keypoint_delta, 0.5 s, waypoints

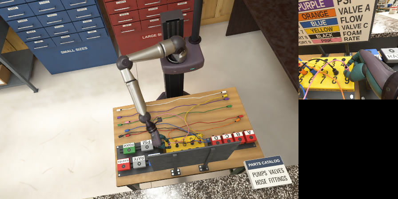R -30 1308 423, 67 74 -10, -13 -1 -99, 4, tips 15 33 124, 16 60 125, 7 45 64, -10 43 57, -21 41 52. Base. Camera 1408, -10 86 50, 99 12 0

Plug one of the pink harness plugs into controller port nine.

R501508499502498494503498503t501506498i501494498m500500500r500500499l500500500 B500500500
